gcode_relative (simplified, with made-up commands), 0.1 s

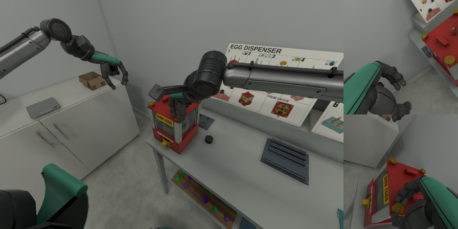R 430 165 1023, 3 4 -100, 68 73 5, 23, tips 16 29 124, 24 66 125, 7 67 125, -10 41 57, -22 41 51. L 458 439 1087, 0 -1 -100, -97 25 0, 31, tips 15 -24 125, 24 -70 125, 6 -70 125, -10 -41 66, -22 -39 59. Base. Head 25 34. Camera 133 37 1309, 68 35 -65, 42 -91 -5

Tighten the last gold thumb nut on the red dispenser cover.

T1 G91 G1 X0.2 Y-0.4 Z-0.5 A-0.5 B-0.8 C9.6 S21.2
T2 G91 G1 X0.0 Y0.0 Z0.0 A0.0 B0.0 C0.0 S31.2
